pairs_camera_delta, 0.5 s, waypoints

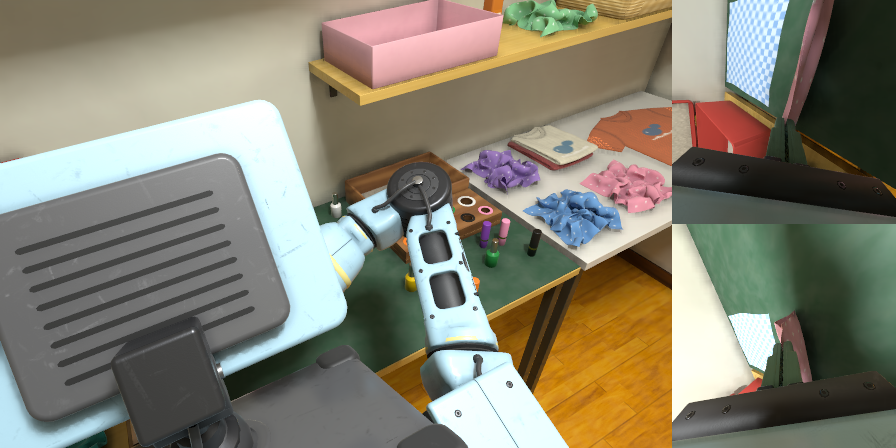R -168 191 823, -23 24 94, 38 91 -14, 2. L -332 249 767, -23 24 94, 39 91 -13, 2. Base. Camera 762, -7 -78 -63

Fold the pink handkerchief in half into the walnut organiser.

R: position x=-30 y=-87 z=-6 rotation rx=+9.0 ry=-3.3 rz=+3.0 grip=-2 | L: position x=-30 y=-87 z=-7 rotation rx=+8.9 ry=-3.4 rz=+3.2 grip=-2 | base forward=+0 left=+0 turn_left=+0.0
